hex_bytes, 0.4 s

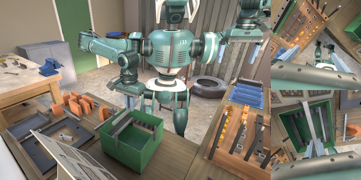R -28 357 506, 0 100 0, -84 0 55, 11. L 407 179 579, 0 100 0, -99 0 14, 110. Base. Camera 574, -1 48 88, 100 2 0

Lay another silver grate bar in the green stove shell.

81D7A19DE7F77E47F4FF2800800800800800800000800800800
